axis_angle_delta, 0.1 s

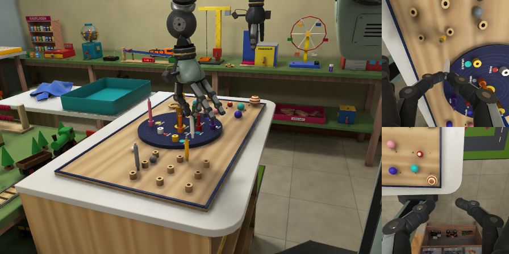R 409 -363 251, 0 0 -100, 10 -100 0, 31, tips 0 -25 145, 23 102 129, 0 23 146, -23 102 129. L 473 163 143, -9 2 -100, 96 -27 -9, 1, tips 0 11 145, 23 -89 140, 0 -8 146, -23 -89 140. Base. Camera 162 891 435, 36 -84 -40, -92 -38 -3

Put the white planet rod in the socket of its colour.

right position: 0.0 0.0 0.0; gripper: 3.1; thumb: 0.0 0.0 0.0; index: 0.0 0.0 0.0; middle: 0.0 0.0 0.0; ring: 0.0 0.0 0.0
left position: 4.8 -2.4 1.1; rotation: -0.25 -0.97 0.03 0.3; gripper: 0.0; thumb: 0.0 -0.5 -0.2; index: 0.0 0.3 0.2; middle: 0.0 0.9 -0.4; ring: 0.0 0.2 0.1
base: 0.0 0.0 0.0
